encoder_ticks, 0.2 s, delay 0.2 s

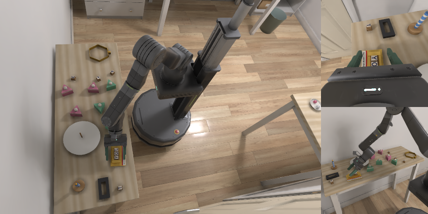R joints -37 55 80 82 33 67, 487 461 55, 10 76 -65, 99 -13 0, 74. Torso joints 468. Base. Camera 513 705 1145, -26 -40 -88, -96 22 18
1628,2674,2957,2977,2429,2805,74,468,0,0,2048

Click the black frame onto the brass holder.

1596,2713,2798,2841,2469,2981,75,468,0,0,2048
